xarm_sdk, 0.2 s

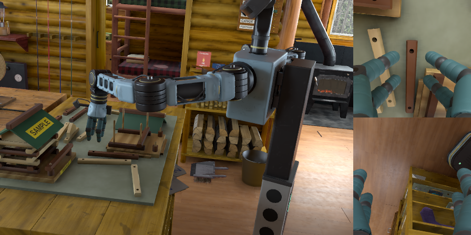R 232 -648 135, 0 0 -100, -59 81 0, 112, tips 19 -66 131, 19 66 131, -19 66 131, -19 -66 131. L 547 313 94, 7 4 -100, 42 -91 -1, 32, tips 19 24 131, 19 -24 131, -19 -24 131, -19 24 131. Base. Camera -209 1324 629, 37 -87 -34, -91 -42 8
right.set_servo_cartesian([231.7, -647.7, 134.6, 179.9, 0.0, -144.1])
right.set_gripper_position(850)
right.move_thumb(18.6, -65.9, 131.1)
right.move_index(18.6, 65.7, 131.2)
right.move_middle(-18.6, 65.7, 131.2)
right.move_ring(-18.6, -65.7, 131.2)
left.set_servo_cartesian([546.5, 312.6, 94.4, -179.5, -4.4, 24.5])
left.set_gripper_position(242)
left.move_thumb(18.7, 24.3, 131.1)
left.move_index(18.6, -23.7, 131.0)
left.move_middle(-18.6, -23.9, 131.0)
left.move_ring(-18.6, 23.8, 131.0)
base.move(0.0, 0.0, 0.0)

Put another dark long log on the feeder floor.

right.set_servo_cartesian([231.7, -647.8, 134.5, 179.9, 0.0, -144.1])
left.set_servo_cartesian([547.6, 315.0, 68.9, -179.7, -4.8, 23.0])
left.move_thumb(18.7, 24.2, 131.1)
left.move_index(18.6, -24.0, 131.1)
left.move_middle(-18.6, -23.4, 131.1)
left.move_ring(-18.6, 24.1, 131.1)
